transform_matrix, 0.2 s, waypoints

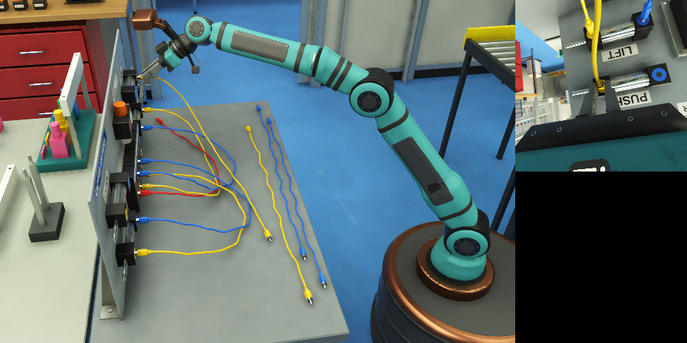R 1131 -127 1094, 78 23 -58, -28 96 0, 14. Camera 617 1256 1803, 9 -79 -61, -99 -11 0
matrix: -0.558 -0.277 0.782 1.131 -0.157 0.961 0.228 -0.127 -0.815 0.005 -0.580 1.094; gripper: 0.014

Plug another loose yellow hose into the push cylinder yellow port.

matrix: -0.532 -0.269 0.803 1.145 -0.148 0.963 0.224 -0.123 -0.834 0.000 -0.552 1.093; gripper: 0.000
